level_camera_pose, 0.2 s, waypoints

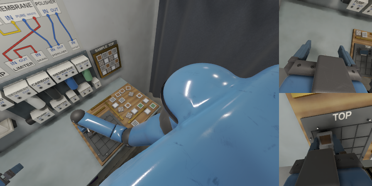R -343 754 266, 1 100 0, 66 -1 75, 47. L -562 554 -5, -44 80 41, 68 0 74, 94. Base. Camera 820, 0 77 63, 100 0 0
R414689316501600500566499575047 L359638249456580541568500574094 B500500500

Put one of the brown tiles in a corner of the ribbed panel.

R412690314500600500568500573037 L360638249
